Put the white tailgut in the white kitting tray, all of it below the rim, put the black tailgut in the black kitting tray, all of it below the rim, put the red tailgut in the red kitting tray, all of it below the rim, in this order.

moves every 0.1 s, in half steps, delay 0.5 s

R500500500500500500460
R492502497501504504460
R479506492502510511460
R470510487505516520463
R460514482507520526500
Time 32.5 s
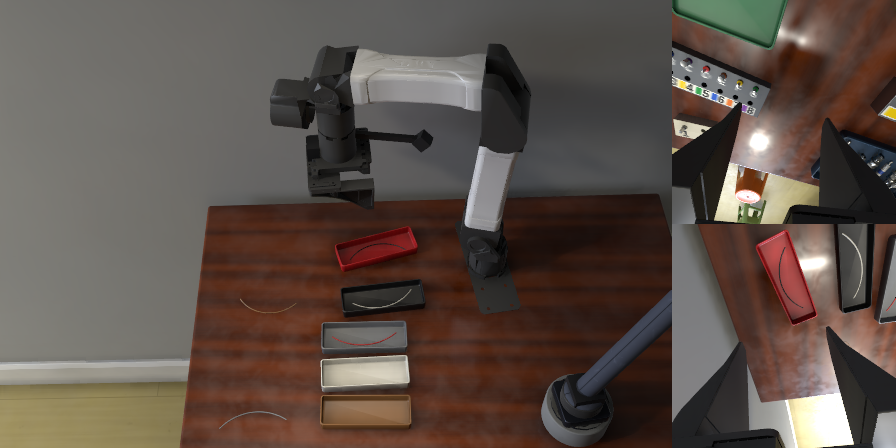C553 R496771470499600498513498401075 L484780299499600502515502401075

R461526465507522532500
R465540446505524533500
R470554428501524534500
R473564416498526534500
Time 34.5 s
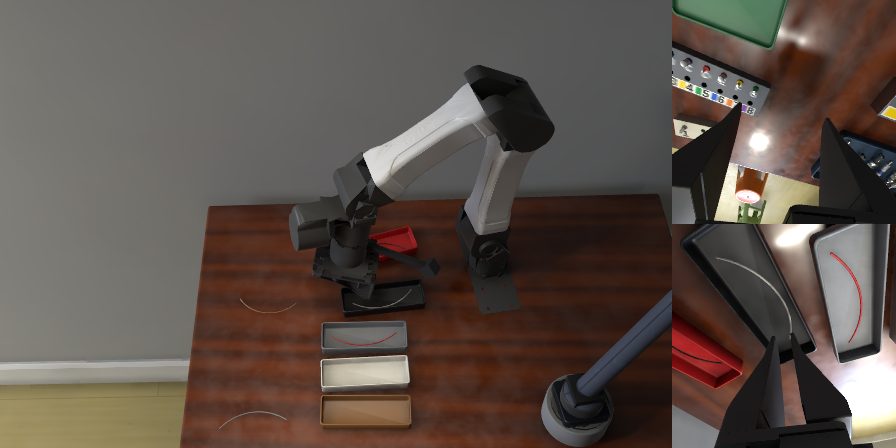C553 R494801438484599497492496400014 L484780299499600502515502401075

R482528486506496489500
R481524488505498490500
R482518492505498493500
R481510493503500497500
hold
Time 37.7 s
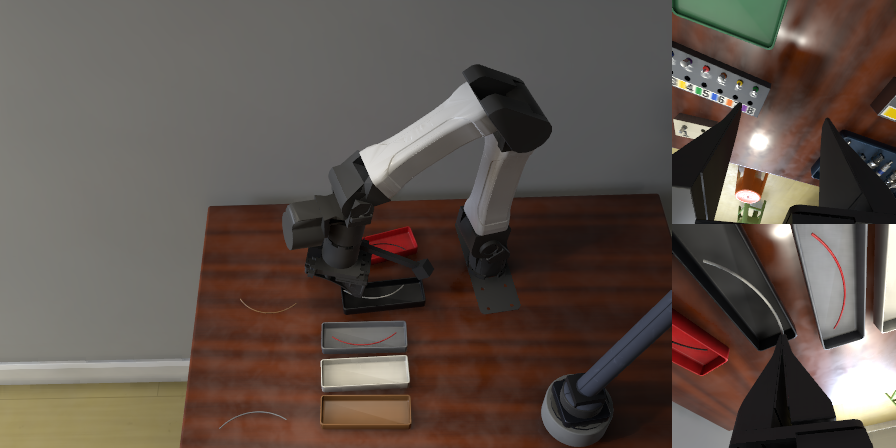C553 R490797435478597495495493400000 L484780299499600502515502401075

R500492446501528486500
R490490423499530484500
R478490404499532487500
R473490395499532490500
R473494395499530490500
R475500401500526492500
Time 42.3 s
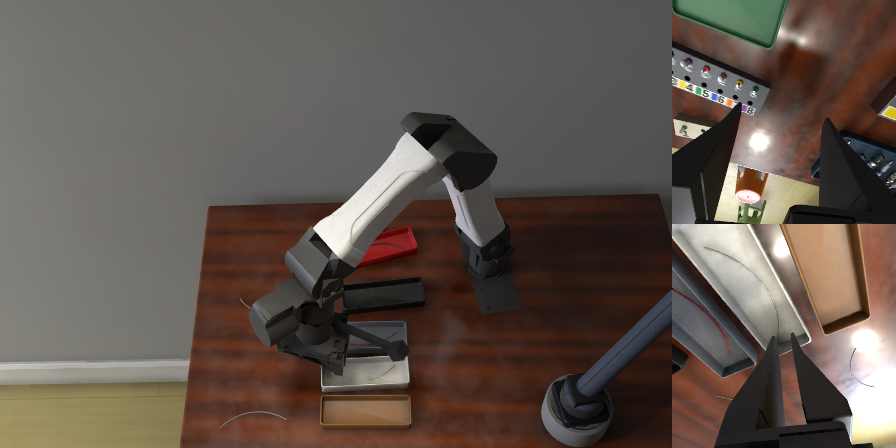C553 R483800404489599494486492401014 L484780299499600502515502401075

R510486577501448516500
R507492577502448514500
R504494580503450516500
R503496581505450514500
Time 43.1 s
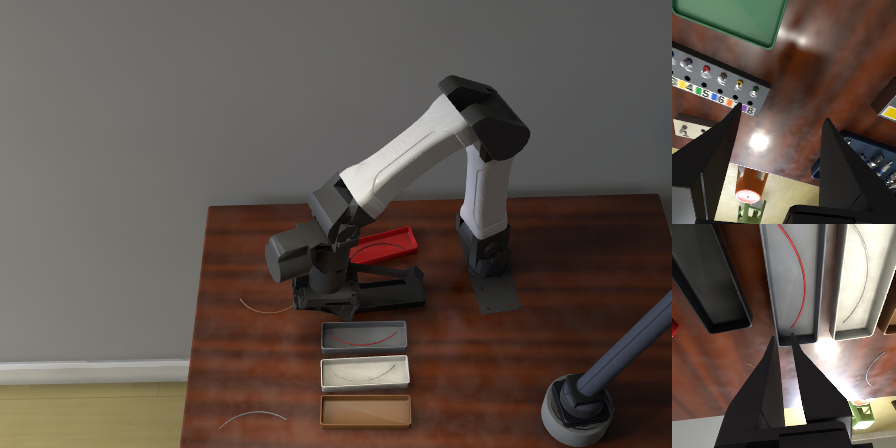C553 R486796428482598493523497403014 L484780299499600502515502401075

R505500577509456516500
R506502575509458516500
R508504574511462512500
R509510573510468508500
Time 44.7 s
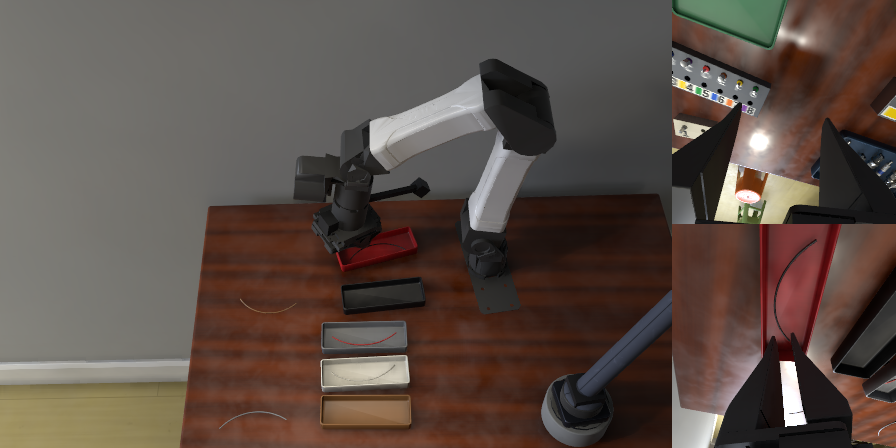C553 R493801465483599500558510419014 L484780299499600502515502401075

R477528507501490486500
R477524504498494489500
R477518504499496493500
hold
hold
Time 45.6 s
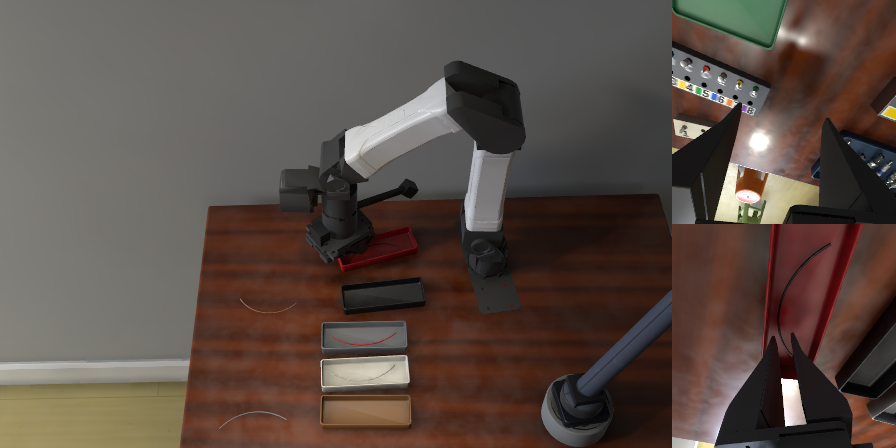C553 R491807466495600499563502422014 L484780299499600502515502401075

R498516504499502493500
R500518503498502491500
R500518503
R497514503499502496500
hold
R497514503499502496497
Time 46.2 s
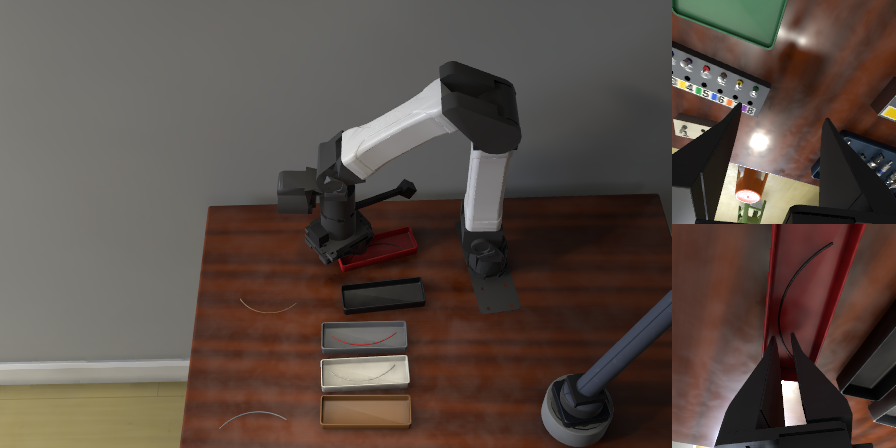C553 R492808466497600499563502423014 L484780299499600502515502401075

hold
hold
R497512503497502497497
hold
R497512500497500497497
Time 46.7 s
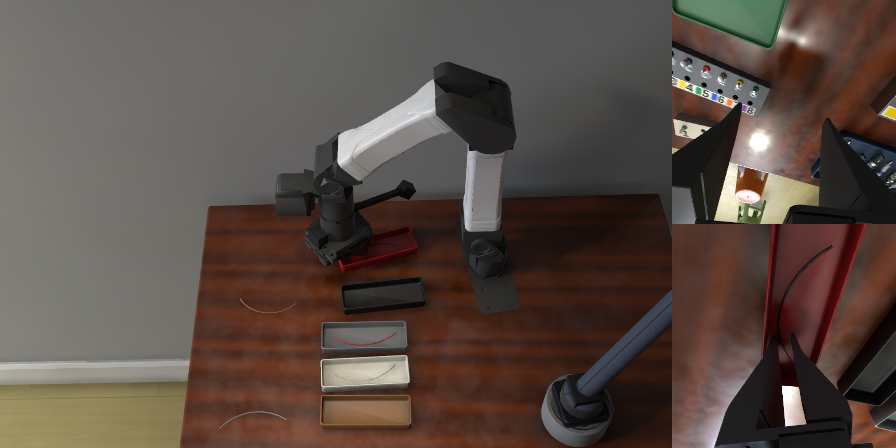C553 R492808466499600499563500422014 L484780299499600502515502401075

hold
hold
R492500500498500504500
R480476496499500517500
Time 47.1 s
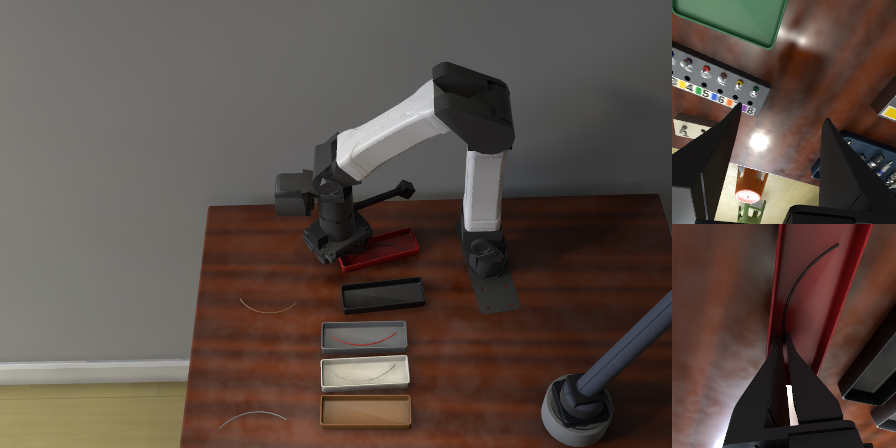C553 R492808466499600499563500422006 L484780299499600502515502401075

R472452499500500530500
R465432500499500541500
R464426502499500544500
R472440501498500537500
R482462500499500525500
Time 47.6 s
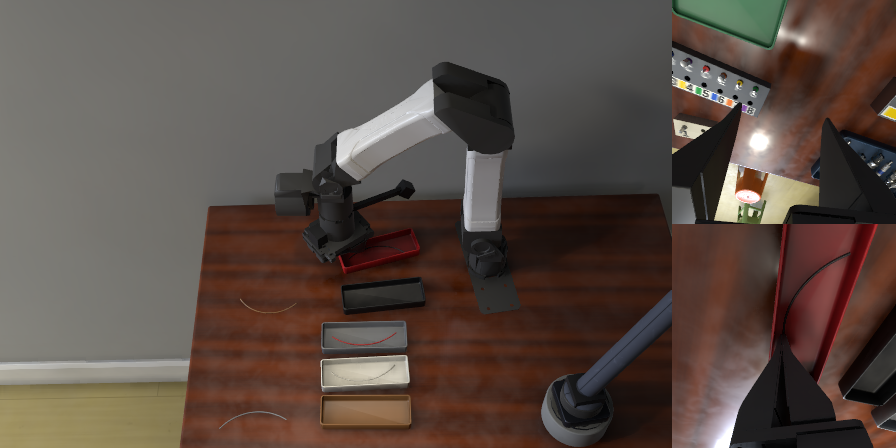C553 R492808466499600500563500422000 L484780299499600502515502401075

hold
hold
hold
hold
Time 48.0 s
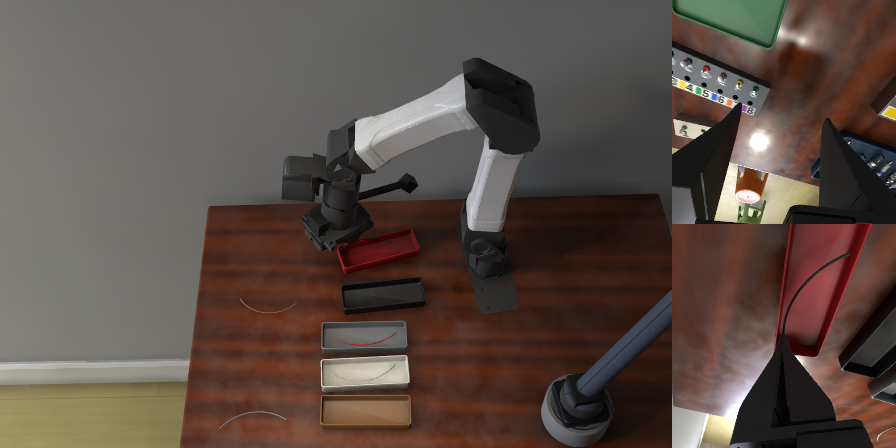C553 R488799466481598500562512422000 L484780299499600502515502401075

R498496486500508508500
R504496469498516510500
R510492440496516514500
R516492416492510515500
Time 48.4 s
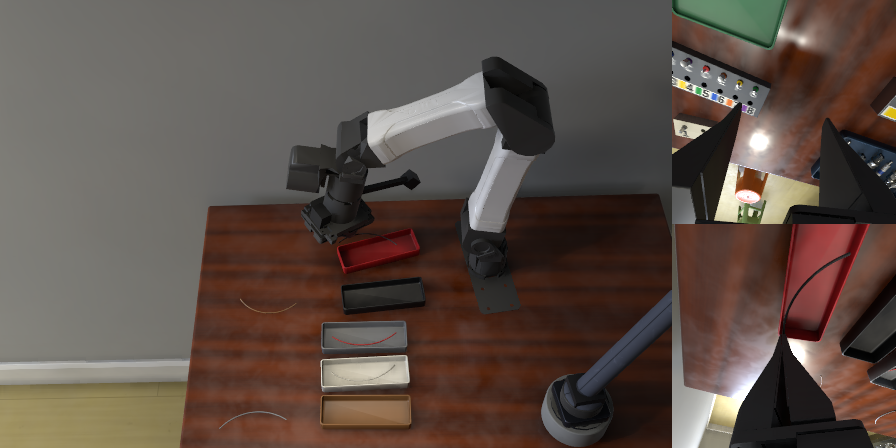C553 R488797466478598500561514422000 L484780299499600502515502401075

R518494406492504515500
R516500407492498510500
R507510418497496503500
R496518433502496496500
R491522454505498493500
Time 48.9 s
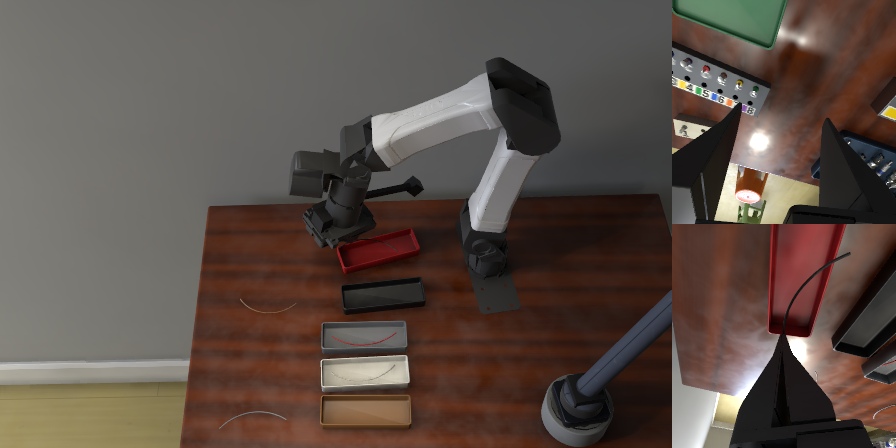C553 R489796459475597499559514421000 L484780299499600502515502401075

R486522472506500492500
R481508485
hold
hold
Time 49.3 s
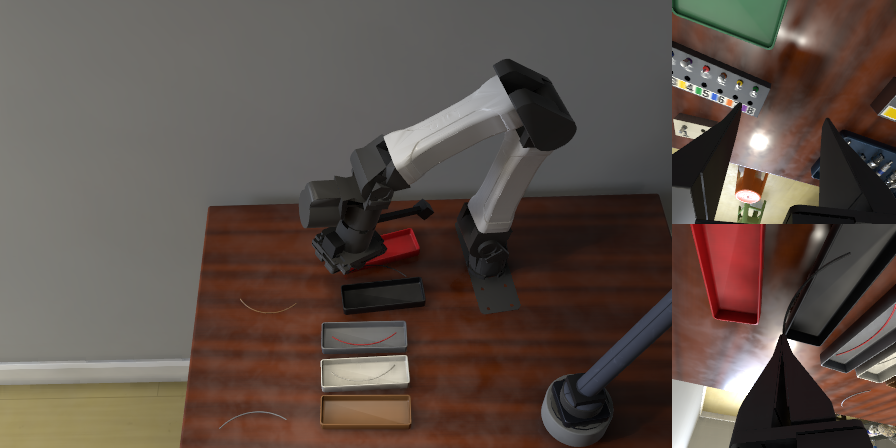C553 R491796445474596493564512424000 L484780299499600502515502401075

hold
R479504489503500500500
R482516484505496493500
R484528482506496489500
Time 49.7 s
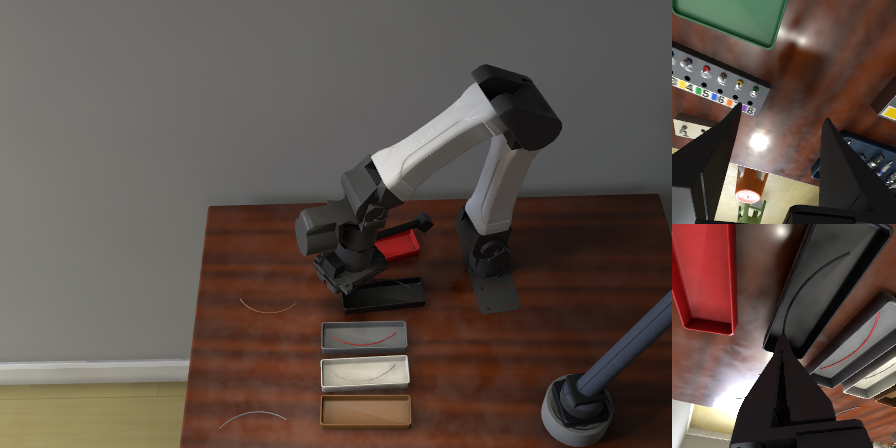C553 R493800442481598495566509425000 L484780299499600502515502401075

R485532484508496485500
R485530486508498488500
R484526488508498490500
R483518491506500495500
R485512492504500499510
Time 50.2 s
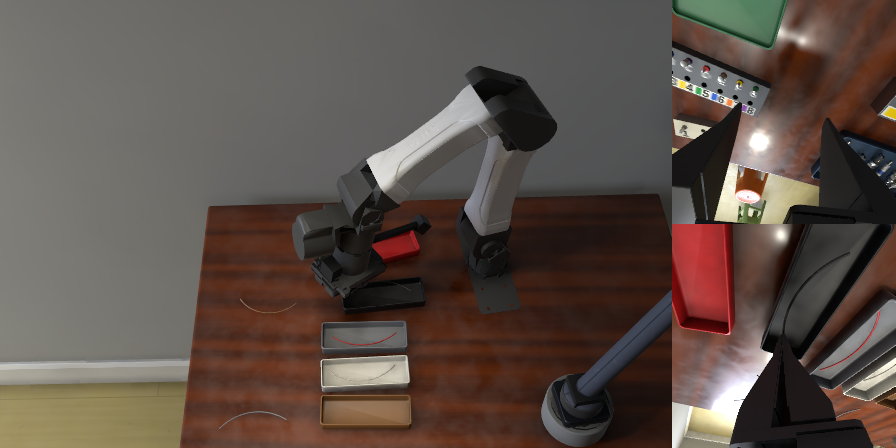C553 R492802441485599496567507426000 L484780299499600502515502401075

R482506495503502500500
R481502493
hold
R482496495500502506500
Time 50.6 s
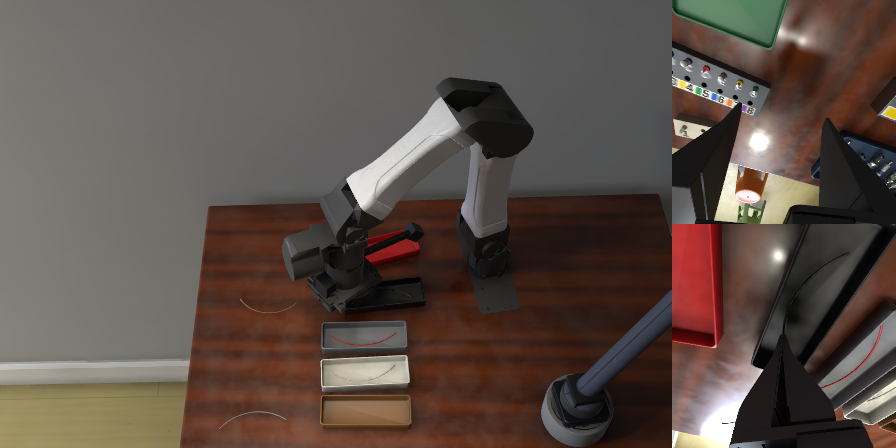C553 R493807440494600499569504428000 L484780299499600502515502401075

R478484493499502511500
R474470492495502518500
R469454490493502525500
R467442490490502531500
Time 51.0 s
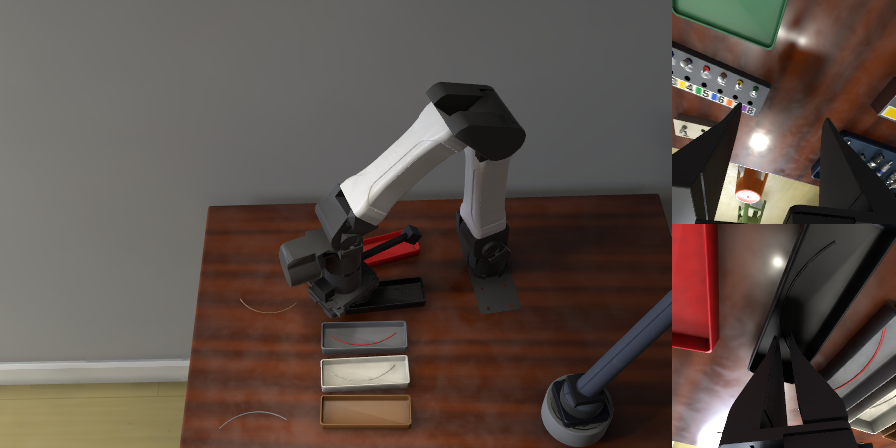C553 R492808440495600500569503428010 L484780299499600502515502401075

R467438490490502533500
R471444491491502529500
R476460495
hold
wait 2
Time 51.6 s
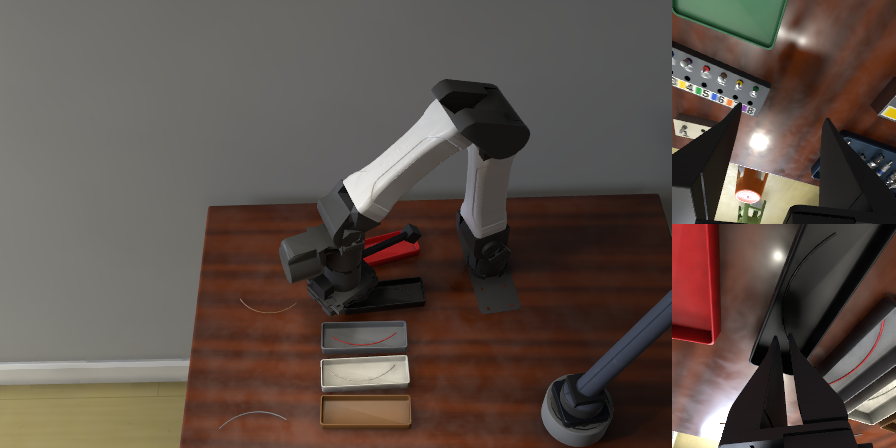C553 R491804439489599497569506427010 L484780299499600502515502401075

R492480491497510508504
R499476487495520507500
R508472482494530505500
R512468478493536504500
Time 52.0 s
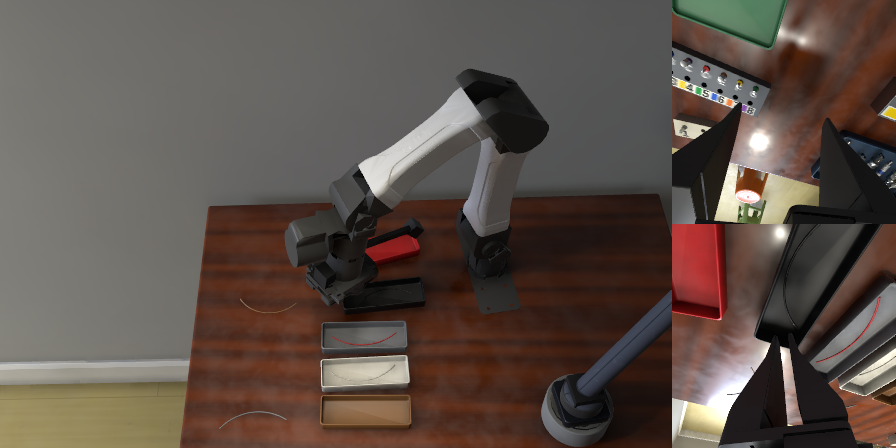C553 R489800439482598495568509427010 L484780299499600502515502401075

R513464470490542504500
R508462461487548504500
R507470454489552502500
R505480449490554498500
R504488448492556494500
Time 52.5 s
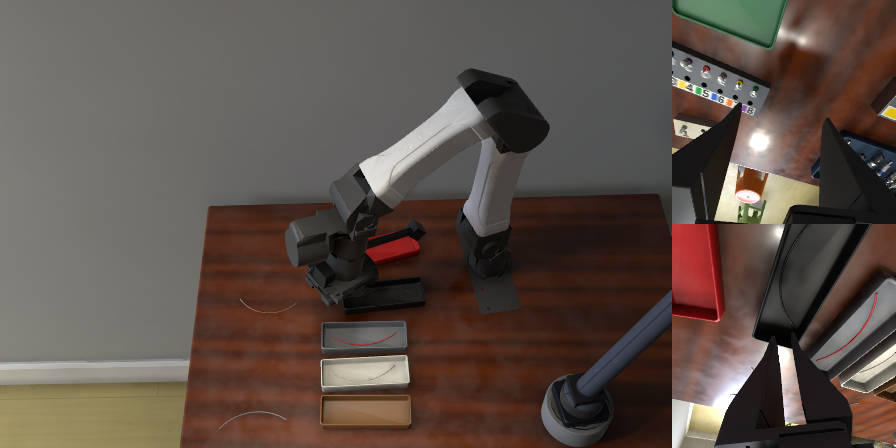C553 R490799438481598494563507423014 L484780299499600502515502401075

R501492450492556491500
R500500452495556488500
R502508455496552487500
R504514459501542486500
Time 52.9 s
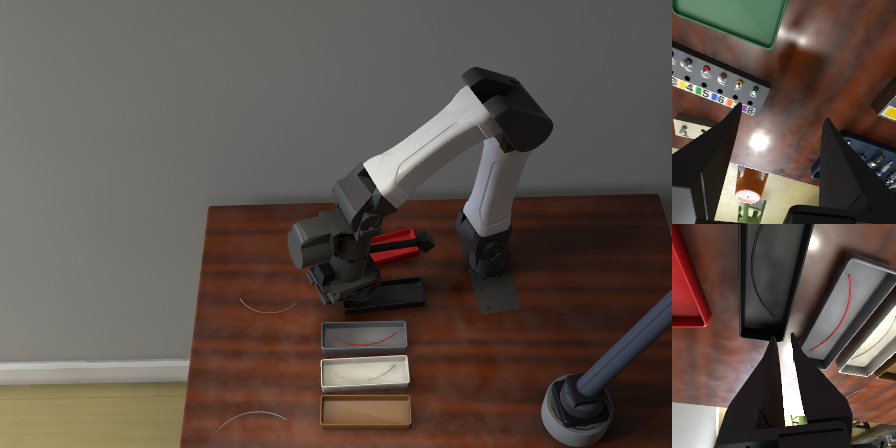C553 R492797432480598493548503412014 L484780299499600502515502401075

R503520465505532485500
R501522475508522485500
R500518482508514488500
R501512489
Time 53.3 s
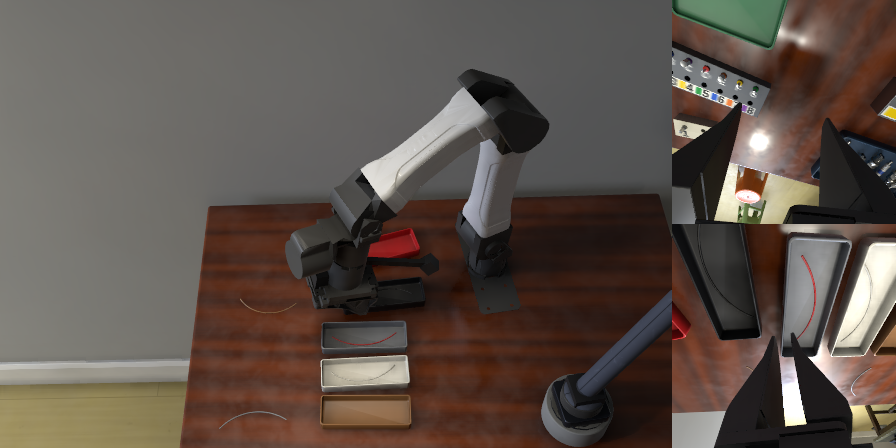C553 R492796425481598492527497404014 L484780299499600502515502401075

hold
hold
R499498499504502499500
R499500499
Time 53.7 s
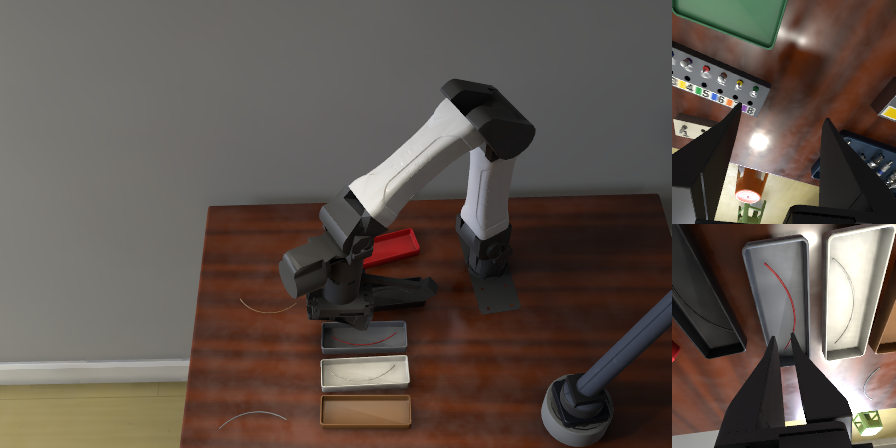C553 R492799420487599494514496401014 L484780299499600502515502401075

R497506494506498495500
R496516490507498493500
R495526488509496489500
R496532490511496488500
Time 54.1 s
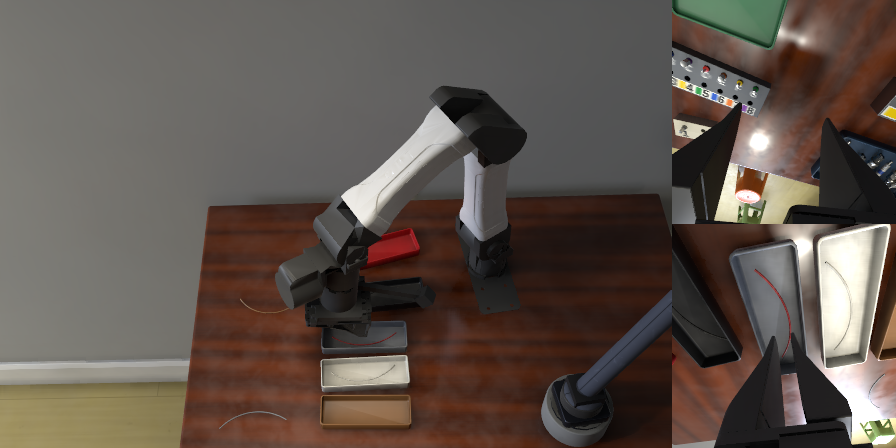C553 R492801419489599495511496401014 L484780299499600502515502401075

R496530493509498489500
R496522496
R496512496
hold
R492502494503500500500
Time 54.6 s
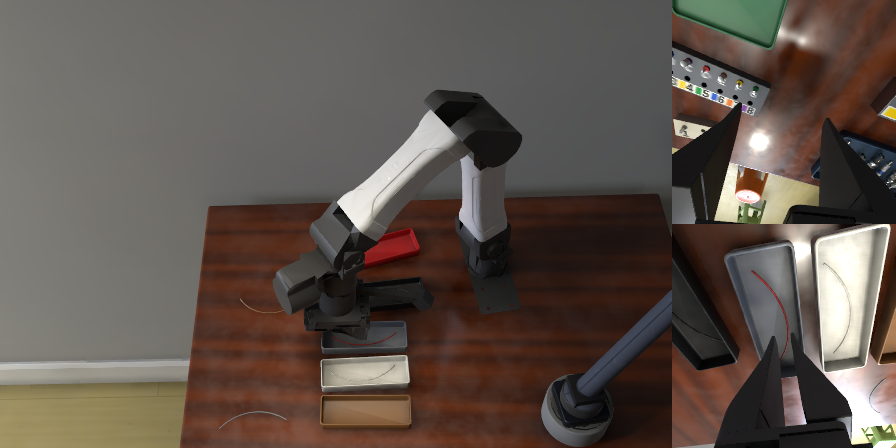C553 R492803418493600497512498401014 L484780299499600502515502401075

hold
hold
R502512496506498495500
R509522498508498490500
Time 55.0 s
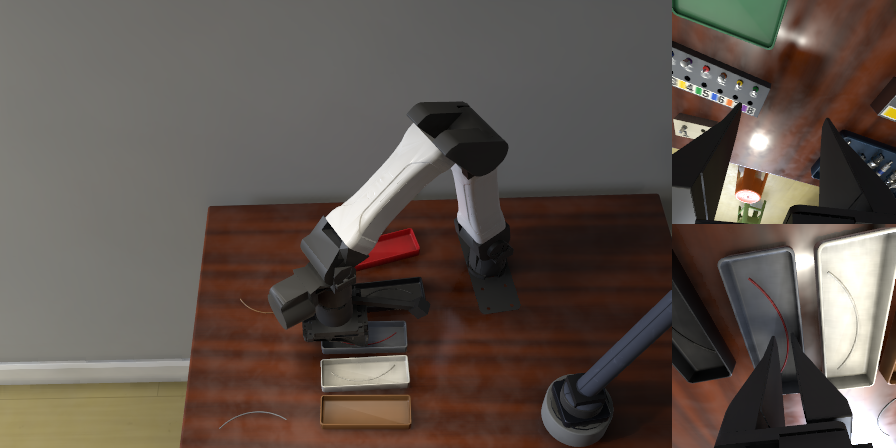C553 R493806418497600500513500401014 L484780299499600502515502401075

R511526501509498489500
R510522502509498492497
R507516502506500495496
hold
R507516502506500495497
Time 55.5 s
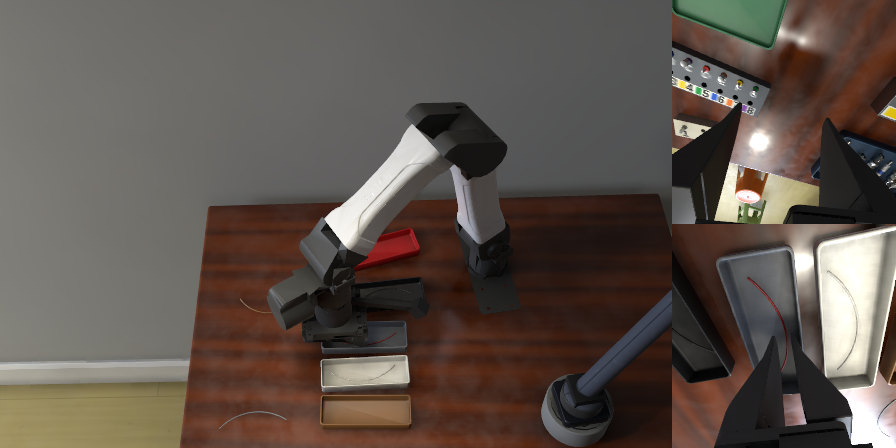C553 R493807418498600500513500401014 L484780299499600502515502401075

hold
R506516503506500495497
R504510502504500496500
R497490497501500504500
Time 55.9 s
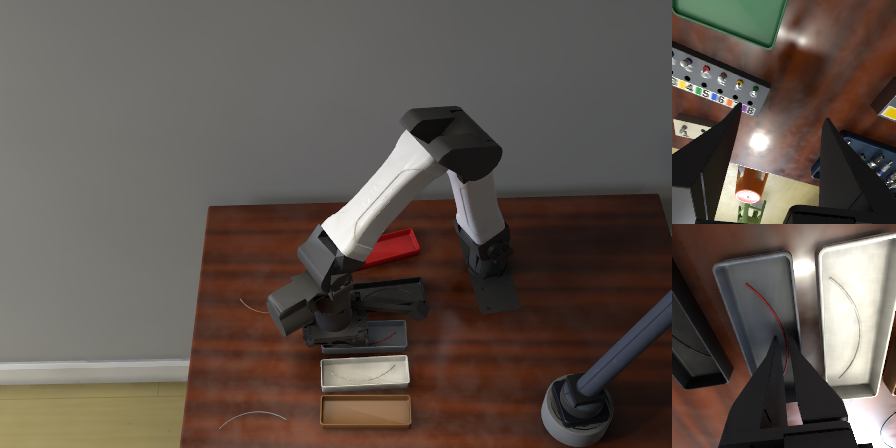C553 R493808418500600501513501401010 L484780299499600502515502401075

R489466491494500514500
R484444488489500521500
R479428486484500528500
R482426486483500529500
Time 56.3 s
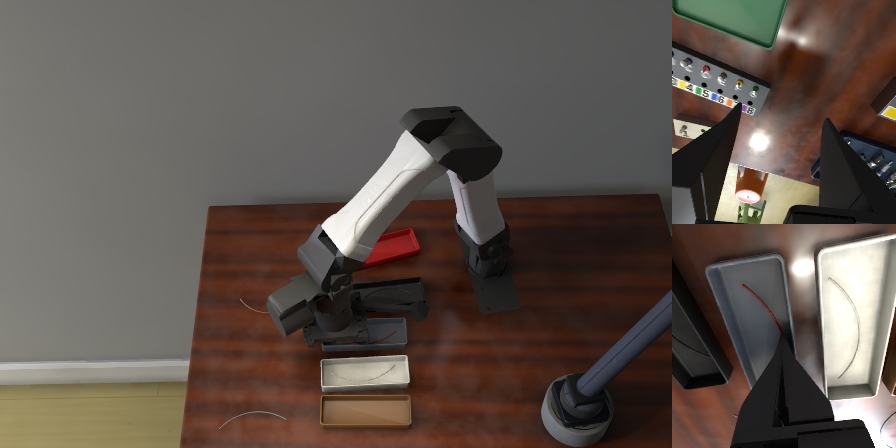C553 R493808418500600501513501401000 L484780299499600502515502401075

R488440489486500523500
R496462493492500515500
hold
hold
hold
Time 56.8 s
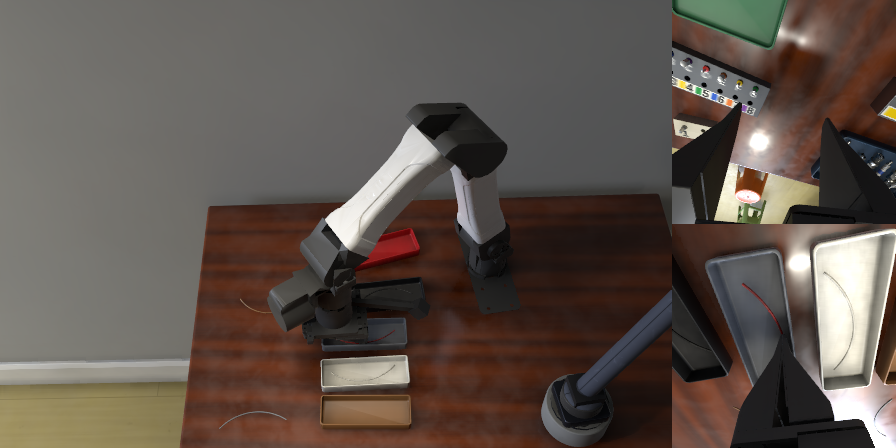C553 R492803417493600497513498401000 L484780299499600502515502401075

R498492510497488508500
R496490522494476511500
R499486550493468517500
R503482572495464521500
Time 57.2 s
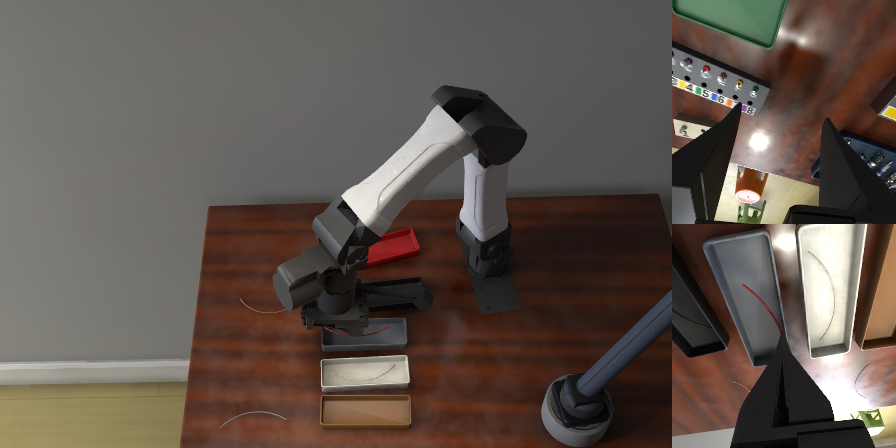C553 R490798416486599492514494401000 L484780299499600502515502401075

R508478592497466524500
R513480601499466525500
R519484604502468526500
R522492604504470526500
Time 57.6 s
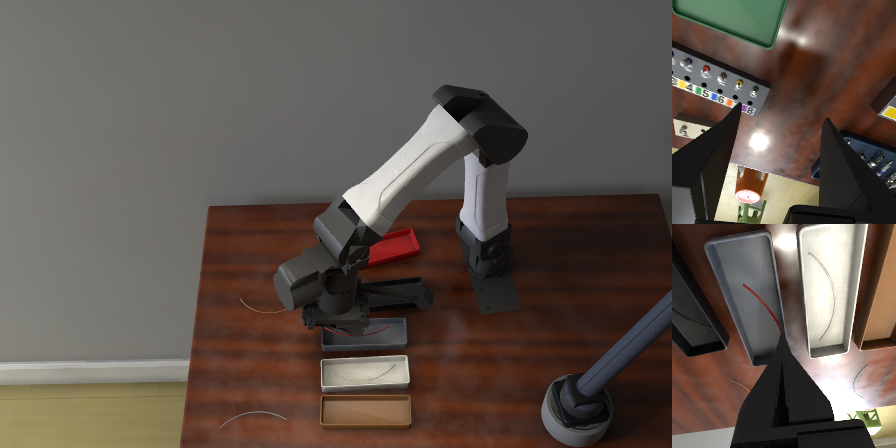C553 R491797417485599492518495402000 L484780299499600502515502401075

R523498603507474526500
R520504600509480525500
R518510594510486520500
R511516587509492513500
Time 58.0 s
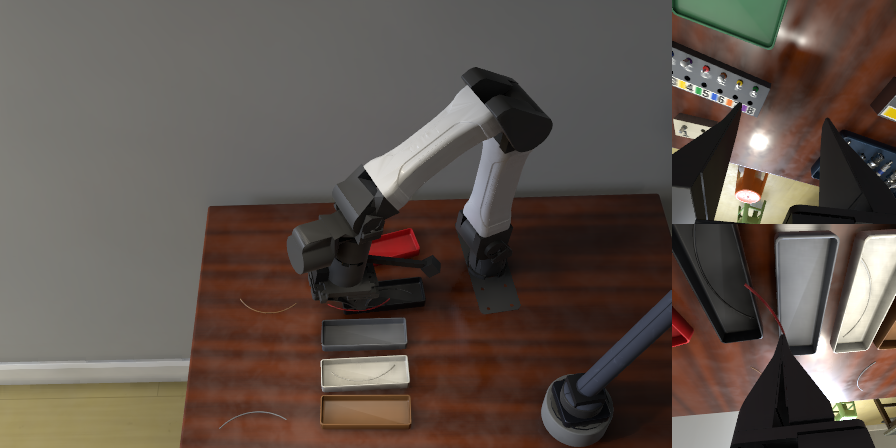C553 R493794431476597490529497404000 L484780299499600502515502401075

R498518572508498503500
R486520556503500494500
R480520534502502490500
R481520520498500489500
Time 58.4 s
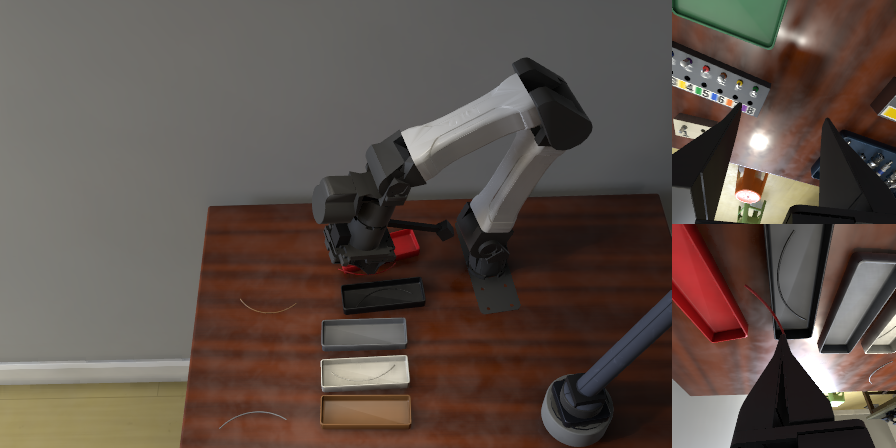C553 R497794448467594493534505406000 L484780299499600502515502401075

R478510509
R476496503497498503500
hold
R473488497
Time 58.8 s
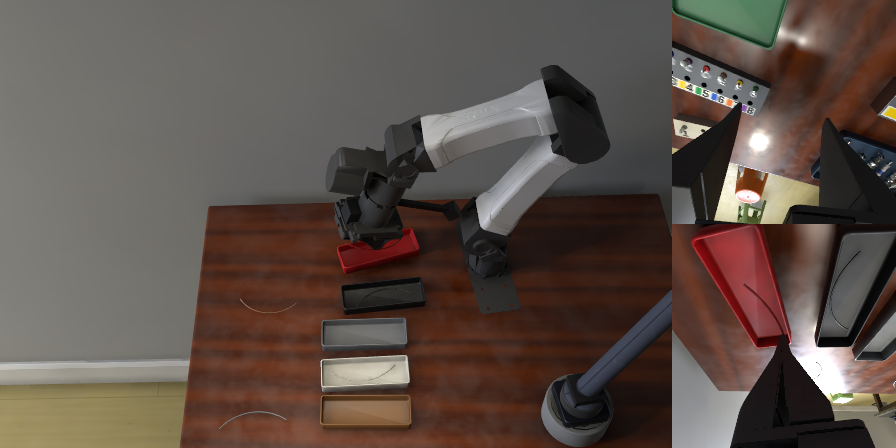C553 R499796460467594499531510405000 L484780299499600502515502401075

hold
hold
R479504503497502497500
R478516509498504489500
